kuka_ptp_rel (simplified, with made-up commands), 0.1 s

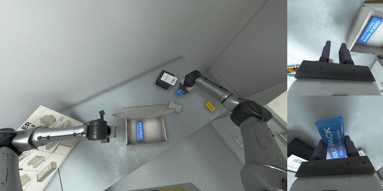R joints 51 43 -72 70 66 -72 91, 561 -357 53, 0 0 -100, -90 -43 0, 52. L joints 56 50 -95 137 52 -85 89, 285 179 153, 0 0 -100, -1 -100 0, 27. Torso joints 443. Base. Head -6 66. Camera 220 -6 789, 40 -4 -91, -11 -99 0

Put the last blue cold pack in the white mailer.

R: PTP_REL {A1 -1.34, A2 3.02, A3 -0.45, A4 6.58, A5 -1.07, A6 -0.23, A7 1.29}
R: GRIP(46.8)
L: PTP_REL {A1 -0.06, A2 0.06, A3 -0.05, A4 -0.07, A5 -0.10, A6 0.08, A7 -0.07}
